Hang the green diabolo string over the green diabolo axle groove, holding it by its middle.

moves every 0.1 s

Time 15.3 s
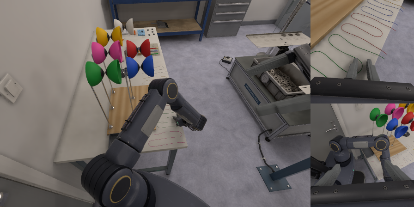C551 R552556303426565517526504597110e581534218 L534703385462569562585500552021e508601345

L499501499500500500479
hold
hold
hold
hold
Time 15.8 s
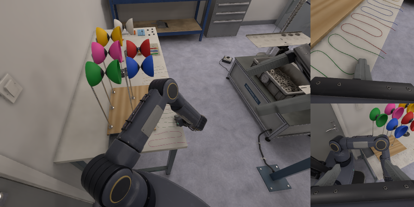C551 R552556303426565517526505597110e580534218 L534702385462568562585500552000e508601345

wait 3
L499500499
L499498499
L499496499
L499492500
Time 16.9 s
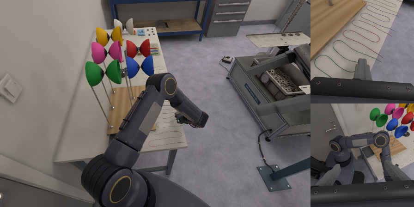C551 R552556303426565517526504597110e580534218 L534695385462569562585500552000e506594345

L499483500
L499490500
L500495500
hold
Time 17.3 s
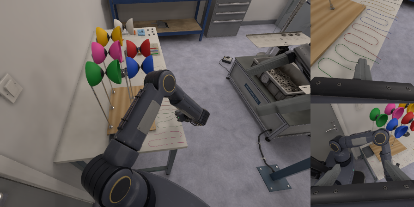C551 R552556303426565517526504597110e581534218 L534690385462569562585500552000e504591344

L499499499
hold
hold
L499496499
L498491498
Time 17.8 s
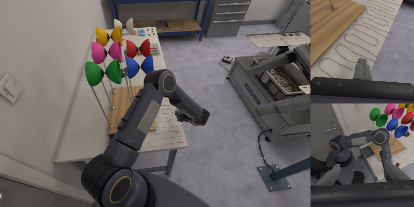C551 R552556303426565517526505597110e581534218 L533689385462569562585500552000e504590344

L496484497
L495477496500501500500
L493468495501501500500
L491460494501501501500
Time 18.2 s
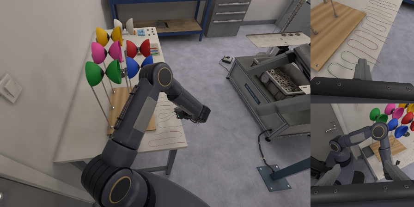C551 R552556303426565517526505597110e580534218 L531678383463568563586500551000e501582343

L490454492501501501500
L490451492501501501500
L490449492502501501500
L489449492502501501500e476468486
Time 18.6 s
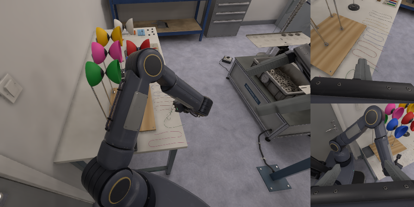C551 R552556303426565517526505597110e581534218 L527657380463566565587500549000e492567337

L489451491501501501500
L488451492501501501500
L490453493501501501500
L492457494501501501500
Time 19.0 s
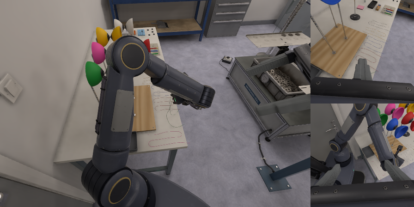C551 R552556303426565517526505597110e581534218 L523637377464565567588500548000e482554330

L494462495501501501500
L495466496
L497472498
L499476499
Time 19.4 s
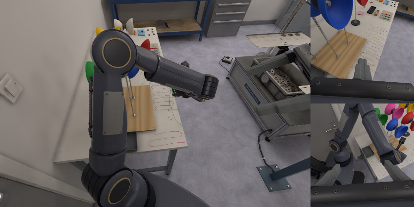C551 R552556303426565517526505597110e581534218 L522623376464564567588500547000e476548324

L499479499
L499480499
L499481500
L499483500
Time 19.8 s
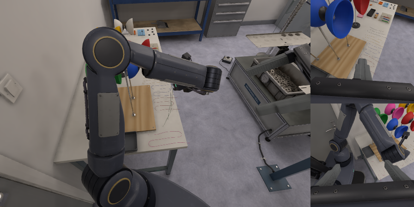C551 R552556303426565517526505597110e581534218 L521615376464564567588500547000e473545321

L499487499
L500489499
L500492499
L499495499
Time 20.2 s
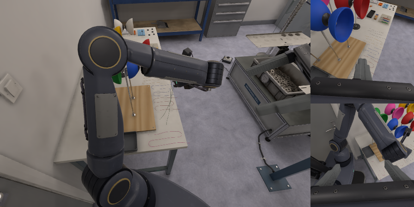C551 R552556303426565517526504597110e581534218 L522611376464564567588500547000e472544320

hold
hold
hold
hold
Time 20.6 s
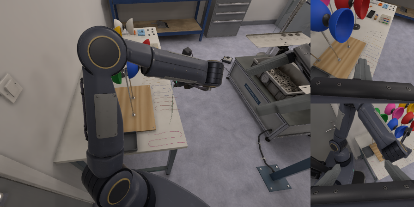C551 R552556303426565517526504597110e581534218 L521611376464564567588500547000e472544319

hold
hold
hold
hold
